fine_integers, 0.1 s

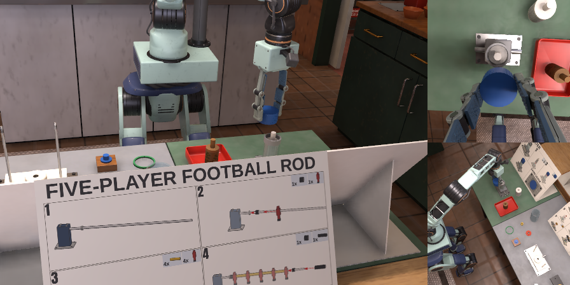R 553 170 166, 0 1 -100, 34 -94 -1, 53. Camera 1568 -290 686, -83 26 -50, 26 96 7
55311,16965,16565,-30882,-5465,-4,5258

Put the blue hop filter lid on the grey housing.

58577,17420,15815,-30861,-5566,-57,4152
